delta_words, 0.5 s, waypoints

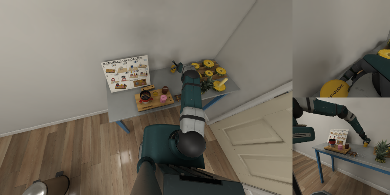R 318 798 835, -39 79 48, 78 0 63, 38, tips 15 10 124, 15 83 126, 6 44 74. Base. Camera 1722, 0 87 49, 100 0 0

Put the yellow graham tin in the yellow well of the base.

R left 1 up 9 near 1 tipaway 0 close 20t501523497i501477497m500500495
